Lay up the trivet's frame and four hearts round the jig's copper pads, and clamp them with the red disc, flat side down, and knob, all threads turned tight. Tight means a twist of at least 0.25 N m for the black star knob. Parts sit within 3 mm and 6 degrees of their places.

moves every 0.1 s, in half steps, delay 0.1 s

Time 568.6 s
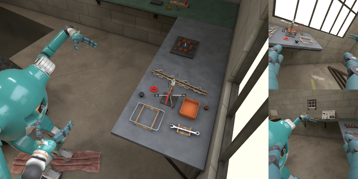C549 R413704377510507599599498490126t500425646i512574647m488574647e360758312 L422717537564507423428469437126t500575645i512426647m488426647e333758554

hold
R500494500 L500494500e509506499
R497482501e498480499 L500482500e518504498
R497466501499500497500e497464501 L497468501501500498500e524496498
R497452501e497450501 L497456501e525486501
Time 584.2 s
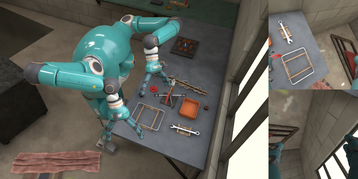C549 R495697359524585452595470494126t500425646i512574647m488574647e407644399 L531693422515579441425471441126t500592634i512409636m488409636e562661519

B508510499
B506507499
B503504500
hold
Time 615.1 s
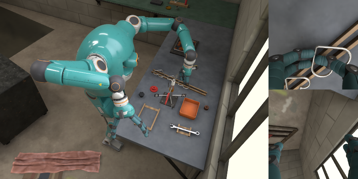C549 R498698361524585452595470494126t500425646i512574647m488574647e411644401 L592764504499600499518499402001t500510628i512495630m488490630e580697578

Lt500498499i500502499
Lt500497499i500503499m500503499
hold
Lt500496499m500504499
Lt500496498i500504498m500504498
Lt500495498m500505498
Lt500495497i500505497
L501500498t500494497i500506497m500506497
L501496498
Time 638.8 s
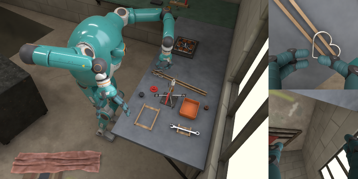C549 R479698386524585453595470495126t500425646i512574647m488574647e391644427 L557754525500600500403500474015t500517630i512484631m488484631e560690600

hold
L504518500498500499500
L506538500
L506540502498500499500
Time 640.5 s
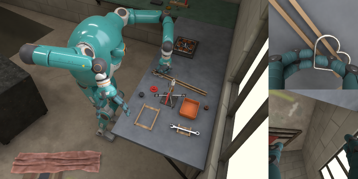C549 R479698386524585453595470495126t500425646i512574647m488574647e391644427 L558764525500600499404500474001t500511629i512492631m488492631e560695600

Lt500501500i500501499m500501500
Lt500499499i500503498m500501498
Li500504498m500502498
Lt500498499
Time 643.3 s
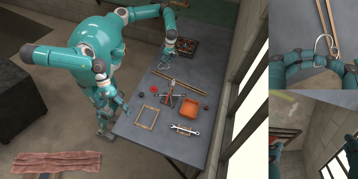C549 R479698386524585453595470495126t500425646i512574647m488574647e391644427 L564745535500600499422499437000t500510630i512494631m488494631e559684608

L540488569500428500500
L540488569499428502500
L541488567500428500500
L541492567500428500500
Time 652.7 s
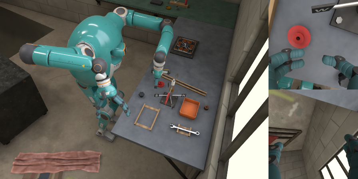C549 R479698386524585453595470495126t500425646i512574647m488574647e391644426 L542757491500600500476500403033t500526629i512476631m488475631e558691563

L522500521500580500500
L520500520500580500500
L521498519500572500500
L518498515500564500500
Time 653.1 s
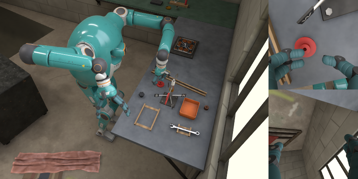C549 R479698386524585453595470495126t500425646i512574647m488574647e391644426 L547756496500600500423500437033t500526629i512476631m488475631e560690569

L513500511500548500500
L509500510502534501500
L506500507502520501500
hold
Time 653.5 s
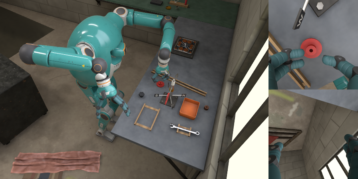C549 R479698386524585453595470495126t500425646i512574647m488574647e391644426 L549756498500600500408500460033t500526629i512476631m488475631e560690571

hold
L504514500
L508526501
L508528501
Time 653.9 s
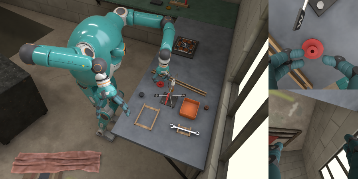C549 R478698386524585453595470495126t500425646i512574647m488574647e391644426 L550759498500600500408500461033t500526629i512476631m488475631e560692571

L504522500499500502500
L502520501
L500518500
L500518500
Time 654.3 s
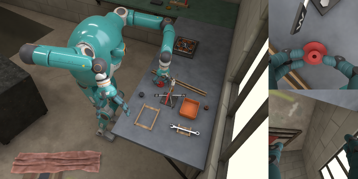C549 R479698386524585453595470495126t500425646i512574647m488574647e391644426 L551763498499600500408499461033t500526629i512476631m488475631e560694572

L500518500
hold
hold
hold
Lt500493500i500505500m500505500
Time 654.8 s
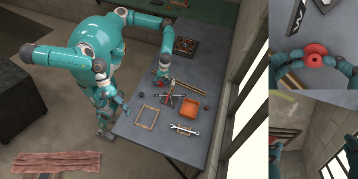C549 R478698386524585452595470495126t500425646i512574647m488574647e391644426 L551765498499600500408499461033t500525629i512476630m488476630e560695571

hold
hold
Lt500502500i500504500m500504500
Li500504501m500504501
Li500504501m500504501
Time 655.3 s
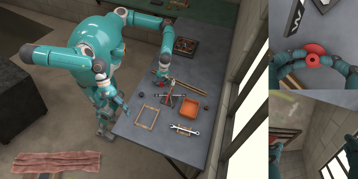C549 R479698386524585453595470495126t500425646i512574647m488574647e391644426 L551765498499600500408499461022t500522629i512482630m488482630e560695571

Li500504501m500504501
Li500505500m500505500
Li500505500m500505500
Li500505500m500505500
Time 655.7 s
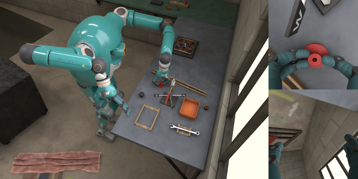C549 R478698386524585453595470495126t500425646i512574647m488574647e391644426 L551765498499600500408499461020t500524629i512487630m488486630e560695571

Lt500495500i500501500m500501500
Lt500490497i500504498m500504498
Lt500485494i500507496m500507496
Lt500485493i500510494m500510494
Lt500485493i500512494m500511494
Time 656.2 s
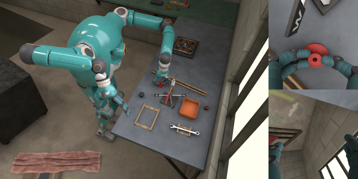C549 R478698386524585453595470495126t500425646i512574647m488574647e391644426 L551765498499600500408499461018t500522629i512487631m488487631e560695571

hold
hold
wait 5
L499498502
L499490502
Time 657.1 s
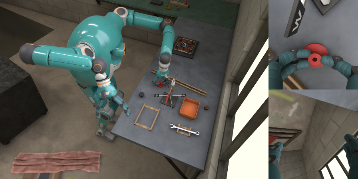C549 R478698386524585453595470495126t500425646i512574647m488574647e391644426 L551765498499600500408499461017t500521629i512487631m488487631e560695571

L500478500
L501466498
L500460500
L500456500
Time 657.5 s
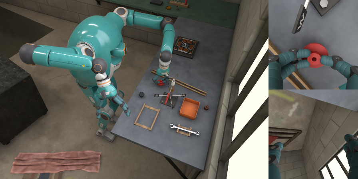C549 R479697386524585452595470495126t500425646i512574647m488574647e391644427 L551759498499600500408499461017t500521630i512487632m488487631e560692572

L503464499
L500482500
L500496500
hold
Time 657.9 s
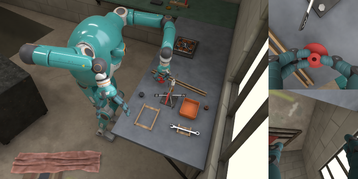C549 R479698386524585453595470495126t500425646i512574647m488574647e391644426 L551754498499600500408499461017t500521630i512487632m488487631e560689572

hold
L503484508500496500500
L510468519499492497500
L524468543494484493500
L538478570491476490500i500513492m500513493
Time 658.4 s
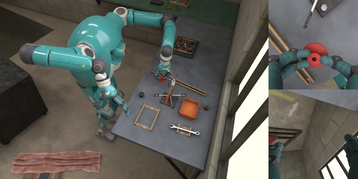C549 R479698386524585453595470495126t500425646i512574647m488574647e391644426 L553750501501600499410500457017t500521630i512487632m488487631e561686578

L548482589483472483500
L551480596479470477500e491474631
L551478598476468472500
L551478598477468470500
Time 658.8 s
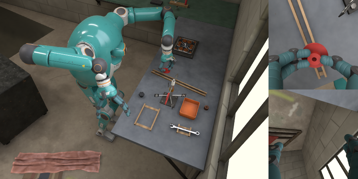C549 R479698386524585453595470495126t500425646i512574647m488574647e391644426 L562747517513599489420504441017t500521630i512487632m488487632e561683598

L551482598480468469500
L551486596483468472500
L553490597487468478500
L553492597493468485500
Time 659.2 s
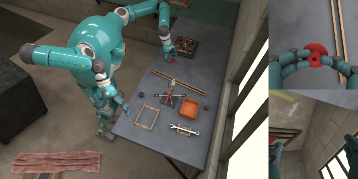C549 R479698386524585453595470495126t500425646i512574647m488574647e391644427 L575742540541589480441509420017t500521630i512487632m488487632e549679628

L553496597497468490500
L556498596498468499500e457480552
L558502597502466511500e467480537
L558504597506466524500e480486518
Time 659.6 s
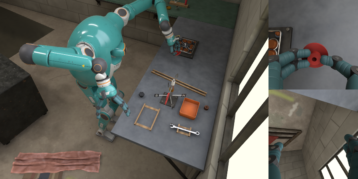C549 R479698386524585453595470495126t500425646i512574647m488574647e391644427 L586742559548587487459510409017t500521630i512487632m488487632e542676638

L558508595506468534500e494494504
L561508594504468540500e505498493
L558516595503466544500
L558514595502466539500
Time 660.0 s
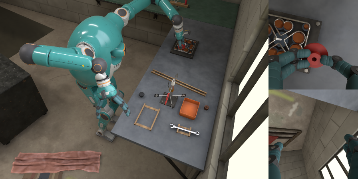C549 R478697386524585452595470495126t500425646i512574647m488574647e391644427 L600744582524597502484506402017t500521630i512487632m488487632e540675639

L550516587501470530500
L544510576501474520500
L535508560501480509500
L525506541501486503500
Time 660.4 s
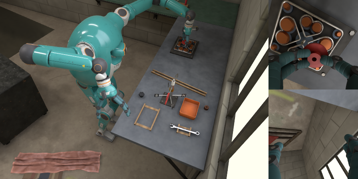C549 R479698386524585453595470495126t500425646i512574647m488574647e391644426 L610747600503600504504504400017t500521630i512487632m488487632e544679635

L513502522
L504500506503498499500t500487494i500513491m500513492
L500500500
hold
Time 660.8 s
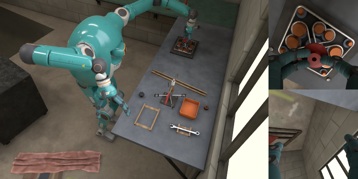C549 R479697386524585452595470495126t500425646i512574647m488574647e391644426 L612748604502600505508505400017t500521630i512487632m488487632e545679635

L500502500
L501514503500498500500
L500526504
L500524504
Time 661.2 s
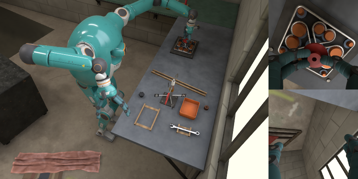C549 R479698386524585452595470495126t500425646i512574647m488574647e391644426 L612750604502600506509505401017t500521630i512487631m488487632e545681635

L501512503
L500508500
L500510500
L500510500
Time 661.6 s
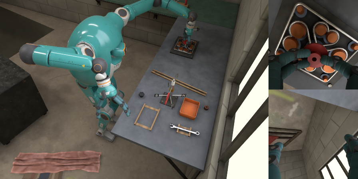C549 R479698386524585453595470495126t500425646i512574647m488574647e391644426 L612753605502600506509505401017t500521630i512487631m488487632e545681635

L500508500
hold
hold
hold
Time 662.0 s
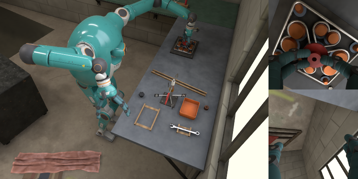C549 R479698386524585453595470495126t500425646i512574647m488574647e391644426 L612755605502600506509505401017t500521630i512487631m488487632e545682635

L500508500
L500518500
L500522500
L500518500
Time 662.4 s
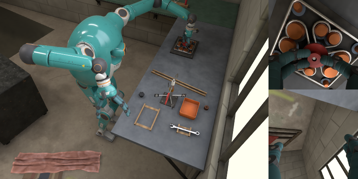C549 R479698386524585453595470495126t500425646i512574647m488574647e391644426 L612758605502600506509505401017t500521630i512487631m488487632e546683635

L500512500
hold
hold
Lt500490496i500510493m500510494
